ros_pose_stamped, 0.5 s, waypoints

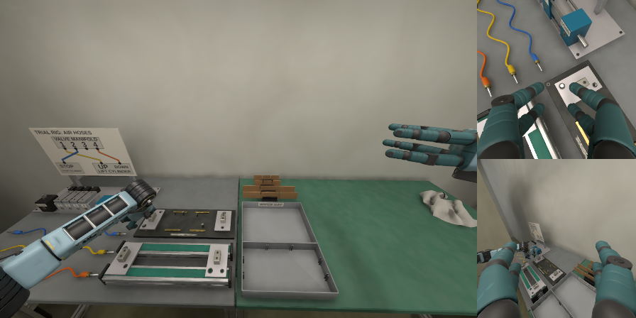R 467 -290 1386, 57 82 -7, 80 -57 -18, 112, tips 19 -66 131, 19 66 131, -19 66 131, -19 -66 131. L 548 446 981, 23 47 -85, 90 -44 1, 36, tips 18 26 131, 19 -26 131, -19 -27 131, -19 26 131. Base. Camera 144 7 1515, 86 7 -51, 8 -100 0
right_pose: {position: {x: 0.4665, y: -0.2896, z: 1.3859}, orientation: {x: -0.677, y: -0.278, z: -0.573, w: 0.369}}
right_gripper: {position: 0.1117}
right_thumb: {thumb_x: 0.0186, thumb_y: -0.0659, thumb_z: 0.1312}
right_index: {index_x: 0.0186, index_y: 0.0657, index_z: 0.1312}
right_middle: {middle_x: -0.0186, middle_y: 0.0657, middle_z: 0.1312}
right_ring: {ring_x: -0.0186, ring_y: -0.0657, ring_z: 0.1312}
left_pose: {position: {x: 0.5477, y: 0.4459, z: 0.9808}, orientation: {x: -0.816, y: -0.510, z: -0.232, w: 0.142}}
left_gripper: {position: 0.0356}
left_thumb: {thumb_x: 0.0185, thumb_y: 0.0260, thumb_z: 0.1313}
left_index: {index_x: 0.0186, index_y: -0.0257, index_z: 0.1310}
left_middle: {middle_x: -0.0186, middle_y: -0.0265, middle_z: 0.1314}
left_ring: {ring_x: -0.0186, ring_y: 0.0258, ring_z: 0.1314}
base: {forward: 0.0000, left: 0.0000, turn_left: 0.000}

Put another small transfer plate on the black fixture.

right_pose: {position: {x: 0.4667, y: -0.2898, z: 1.3858}, orientation: {x: -0.677, y: -0.278, z: -0.573, w: 0.369}}
left_pose: {position: {x: 0.5026, y: 0.4422, z: 0.9898}, orientation: {x: -0.557, y: -0.785, z: -0.154, w: 0.223}}
left_index: {index_x: 0.0186, index_y: -0.0255, index_z: 0.1307}
